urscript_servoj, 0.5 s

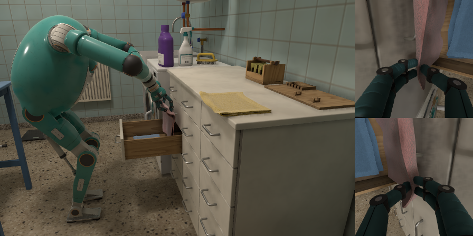R joints 85 47 -83 102 32 -69 89, 563 -102 670, 53 0 -85, 85 1 53, 2, tips 0 -13 147, 12 6 147, -12 6 147. L joints 87 45 -86 101 34 -69 92, 560 95 670, 52 1 -85, -85 0 -52, 3, tips 0 20 144, 12 0 145, -12 0 146. Torso joints 389. Base. Camera 309 -1533 1133, 19 92 -34, 98 -21 -1
servoj([1.4771, 0.8128, -1.4426, 1.7791, 0.5599, -1.2025, 1.5553]) # right
rq_move(251) # right
set_thumb([0.000, -0.013, 0.147]) # right
set_index([0.012, 0.006, 0.147]) # right
set_middle([-0.012, 0.006, 0.147]) # right
servoj([1.5271, 0.7924, -1.4954, 1.7704, 0.5941, -1.2062, 1.6055]) # left
rq_move(249) # left
set_thumb([0.000, 0.020, 0.144]) # left
set_index([0.012, 0.000, 0.145]) # left
set_middle([-0.012, 0.000, 0.146]) # left
set_torso([0.389])
set_base([0.000, 0.000, 0.0000])

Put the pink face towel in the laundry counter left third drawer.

servoj([1.4216, 0.7531, -1.4604, 1.6533, 0.5013, -1.1209, 1.5482]) # right
rq_move(255) # right
set_thumb([0.000, 0.009, 0.137]) # right
set_index([0.012, -0.008, 0.140]) # right
set_middle([-0.012, -0.009, 0.140]) # right
servoj([1.4828, 0.7335, -1.5323, 1.6435, 0.5407, -1.1193, 1.6114]) # left
rq_move(254) # left
set_thumb([0.000, 0.007, 0.140]) # left
set_index([0.012, 0.009, 0.140]) # left
set_middle([-0.012, 0.012, 0.140]) # left
